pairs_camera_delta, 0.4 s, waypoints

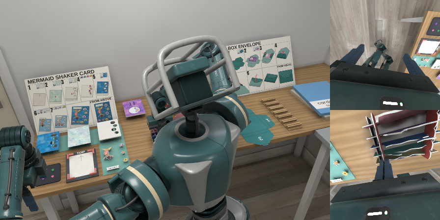R -19 124 1398, 5 80 60, 96 -21 20, 2. L -378 239 887, 4 80 60, -12 -59 80, 110. Base. Camera 1005, -4 -80 -60

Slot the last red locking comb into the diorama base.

R: position x=+0 y=+8 z=+5 rotation rx=+0.0 ry=+0.0 rz=+0.0 grip=-1 | L: position x=+0 y=+0 z=+0
